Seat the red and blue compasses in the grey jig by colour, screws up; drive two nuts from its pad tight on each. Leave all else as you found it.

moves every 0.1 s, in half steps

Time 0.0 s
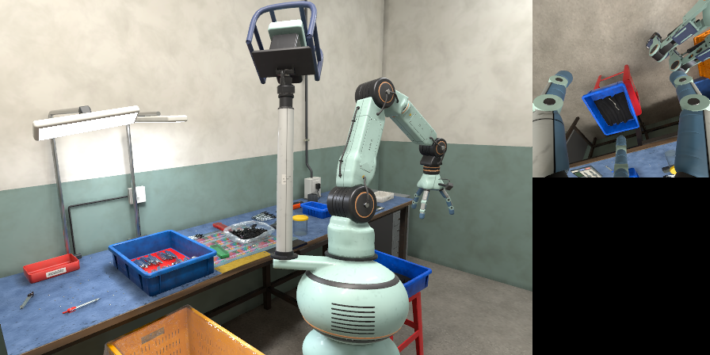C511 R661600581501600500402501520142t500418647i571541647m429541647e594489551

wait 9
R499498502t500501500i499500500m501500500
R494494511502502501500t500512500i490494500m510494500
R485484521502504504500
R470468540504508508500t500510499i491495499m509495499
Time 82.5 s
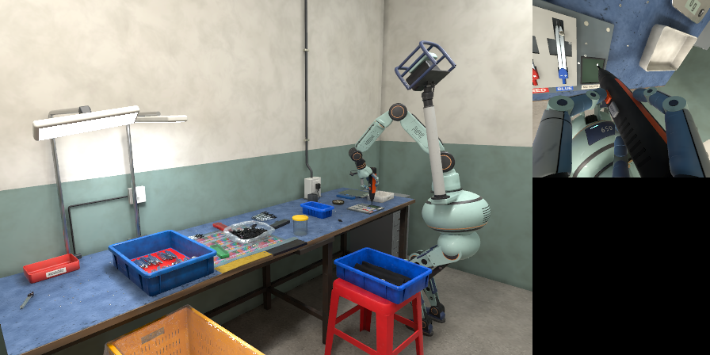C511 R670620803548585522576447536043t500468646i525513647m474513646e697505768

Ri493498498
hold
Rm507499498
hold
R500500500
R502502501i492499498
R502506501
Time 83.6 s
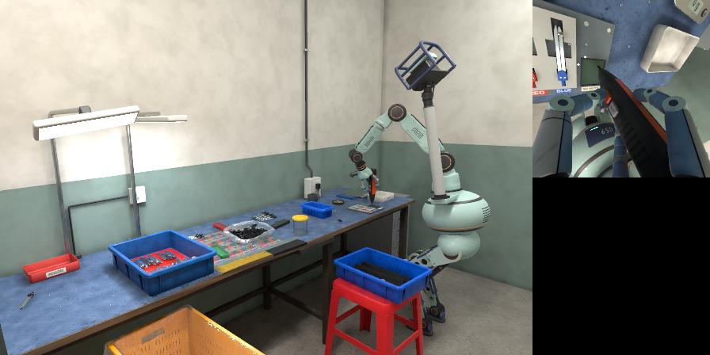C511 R671622803549585522576447536043t500469646i525513647m474513647e696506769

hold
R500496500t500501499
R498484499m508499497
R497474495
R482474475
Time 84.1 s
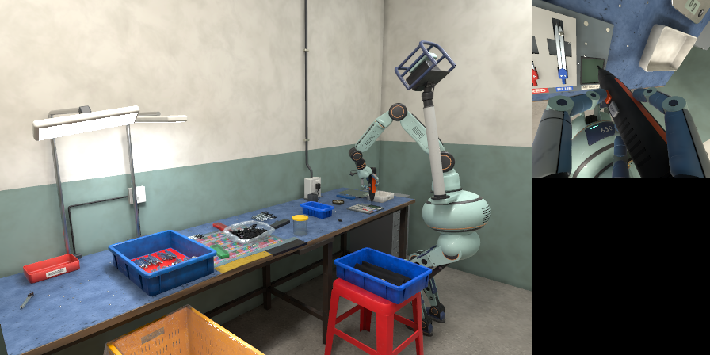C511 R671620803548585522577447536043t500468646i525513647m474513646e697504768

R467482452m508500498
R454490436
R451496431501502498500i492499497
R449496432t500501500
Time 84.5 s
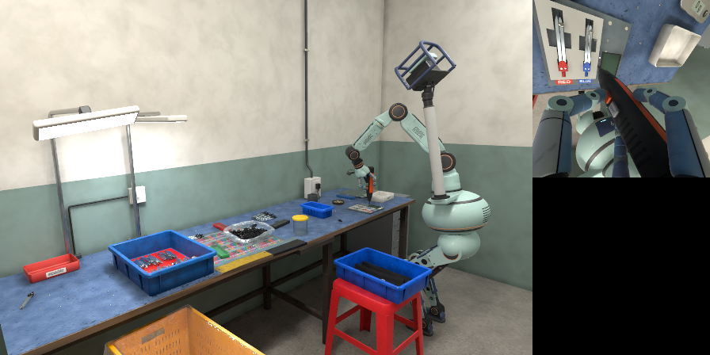C511 R662617790549584522576446536043t500468646i525513647m474513646e693505763

R449498432
R462506445i493499498
R475512464
R487508484
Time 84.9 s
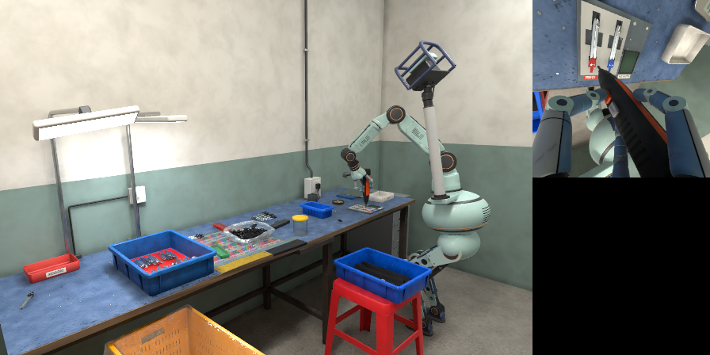C511 R653618778549584523576446535043t500468646i525513646m474513646e688509758

R497502495500500500500i492499498
hold
hold
hold
R499500502t500505498i487497495m513497495
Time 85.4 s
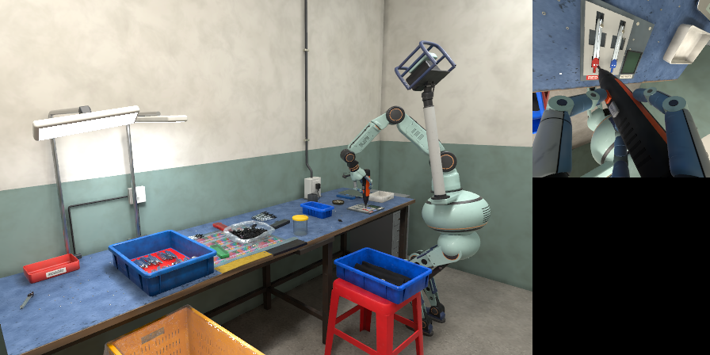C511 R653619778549584522576446535043t500468646i525513647m474513646e687509758

Rt500511497i481493492m520493492
R497502500t500512497i479492491m521492491
R498502499t500509498i479492491m522492491
R498502499t500507498
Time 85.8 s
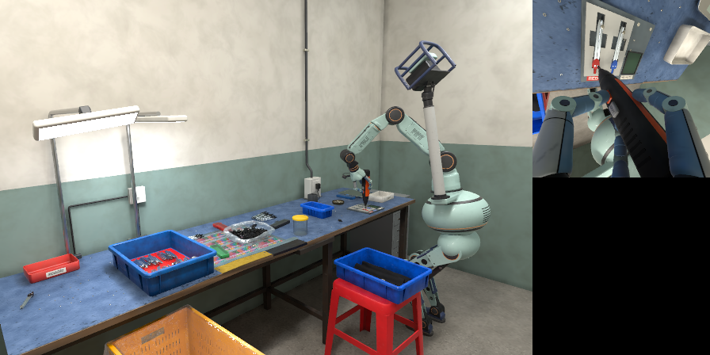C511 R653620778549584522576446535039t500472645i525512646m475513646e687510758

Ri478493490
Rm522493490
hold
Ri478494490
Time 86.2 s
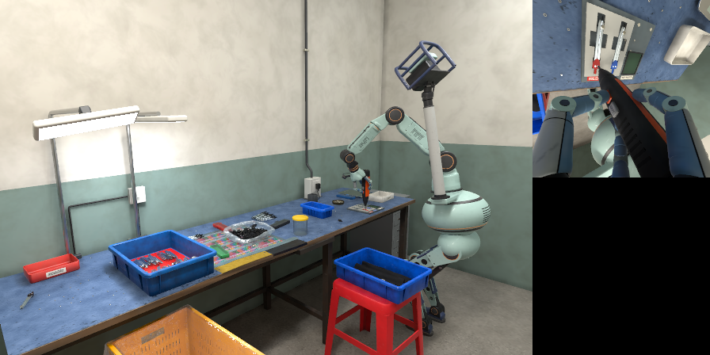C511 R652620778549584522576446535039t500472645i525512646m475513646e687510758

hold
hold
Ri477494490m522494490
Rm523494490
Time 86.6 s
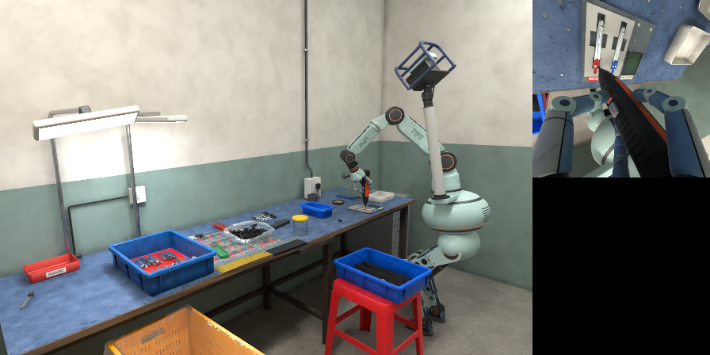C511 R652620778549584522576446535039t500472645i524513646m475513646e687510758

Rt500506498
hold
Ri478495491m522495491
hold
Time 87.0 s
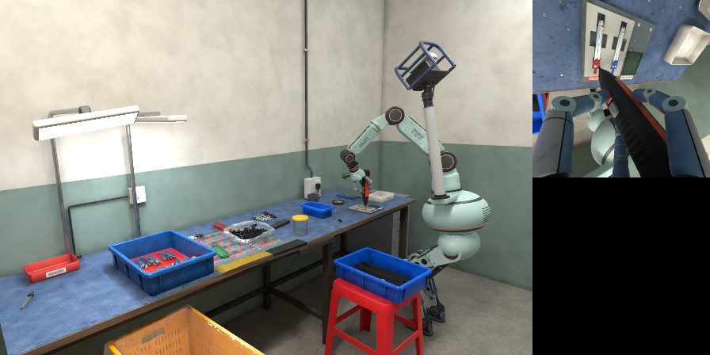C511 R652620778549584522576446535039t500472645i525513646m475513646e687510758

Ri477495490
hold
Rt500505498
Ri478495491
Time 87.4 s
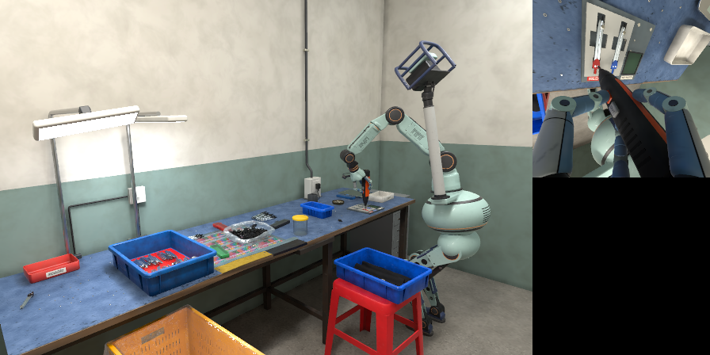C511 R652620778549584522576446535039t500472645i524513646m475513646e687510758

Ri478496491
hold
Ri477496490m523495490
hold
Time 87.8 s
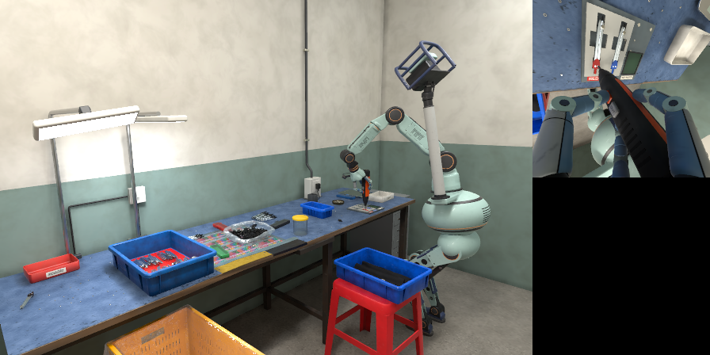C511 R652620778549584522576446535039t500472645i524513646m475513646e687510758

Rt500504499i477496491
hold
hold
hold
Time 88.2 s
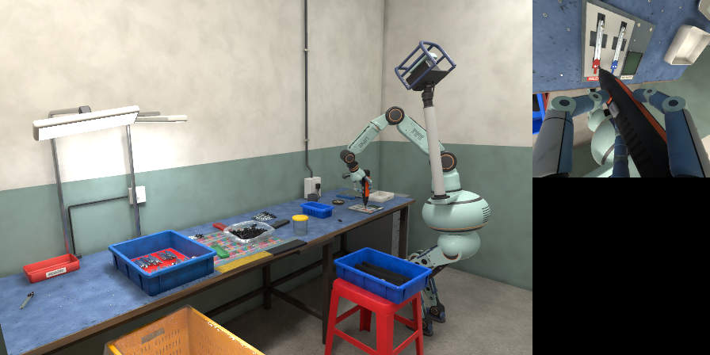C511 R652620778549584522576446535039t500472645i524513646m475513646e687510758

hold
Rm523496490
Rt500504499
Ri477496490
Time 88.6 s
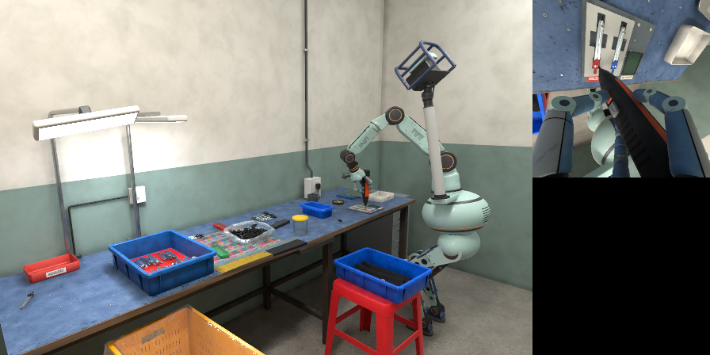C511 R652620778549584522576446535039t500472645i525513646m475513646e687510758

hold
Rt500503499
Ri477497490
hold
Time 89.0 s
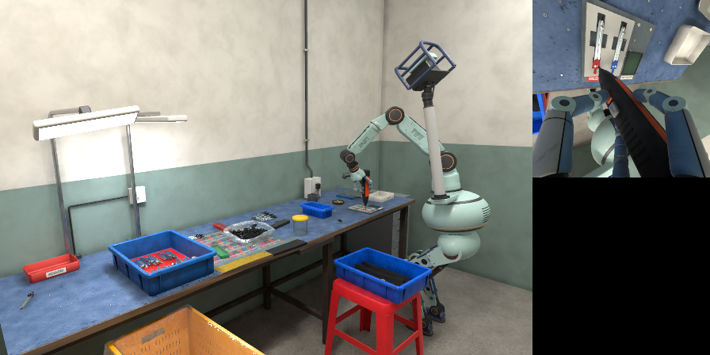C511 R652620778549584522576446535040t500472645i524513646m475513646e687510758

hold
hold
hold
hold
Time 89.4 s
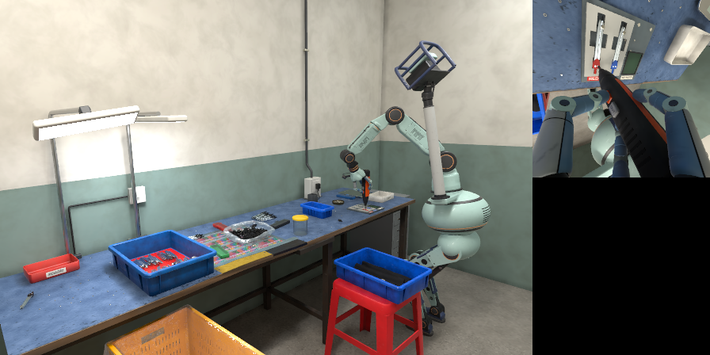C511 R652620778549584522576446535040t500472645i524513646m475513646e687510758

hold
hold
hold
hold
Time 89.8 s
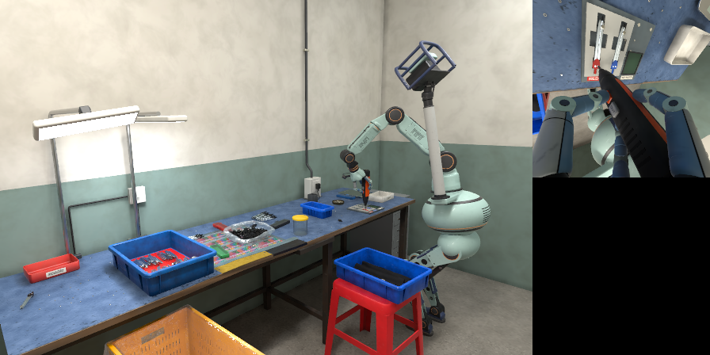C511 R652620778549584522576446535040t500472645i524513646m475513646e687510758

hold
hold
hold
hold
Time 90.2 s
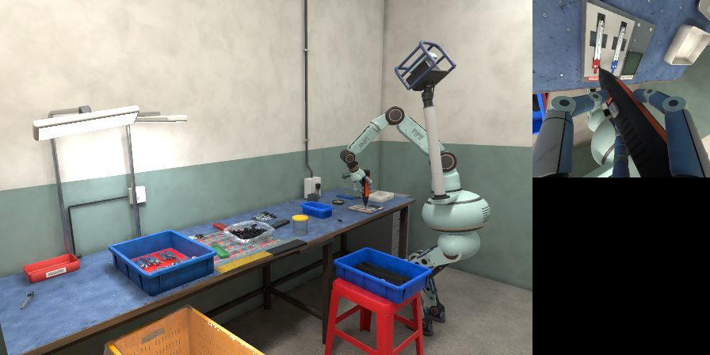C511 R652620778549584522576446535040t500472645i524513646m475513646e687510758

hold
hold
Rt500502499
hold
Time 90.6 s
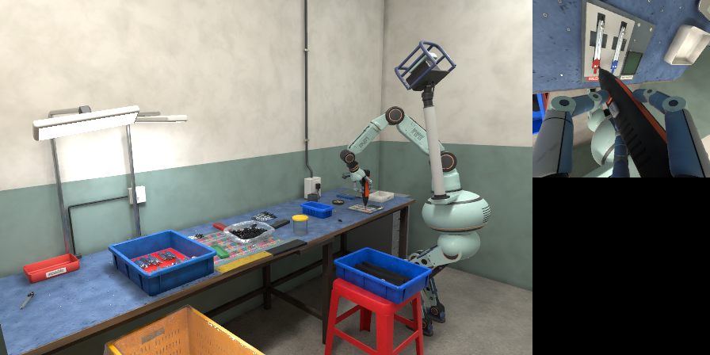C511 R652620778549584522576446535040t500472645i524513646m475513646e687510758

hold
hold
hold
Rt500503500
